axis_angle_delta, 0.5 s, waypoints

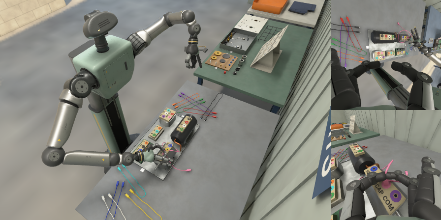R 520 -122 146, 55 79 -27, 82 -57 1, 0, tips 0 -7 127, 23 86 142, 0 3 129, -23 84 143. L 423 330 414, 23 -52 -82, -7 -85 52, 22, tips 0 21 129, 23 -103 129, 0 -19 130, -23 -100 132. Base. Camera 905 -640 1247, -38 54 -75, 84 55 -4

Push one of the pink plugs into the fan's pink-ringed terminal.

right position: -0.2 -0.2 -0.2; rotation: -0.29 0.95 -0.14 0.5; gripper: 1.8; thumb: 0.0 -1.3 0.2; index: 0.0 1.5 -1.2; middle: 0.0 1.5 0.2; ring: 0.0 1.7 -1.2
left position: 0.1 -0.1 0.0; rotation: 0.75 0.66 -0.06 0.1; gripper: 2.2; thumb: 0.0 0.0 0.0; index: 0.0 0.1 0.0; middle: 0.0 0.0 0.0; ring: 0.0 -0.4 -0.4
base: 0.0 0.0 0.0
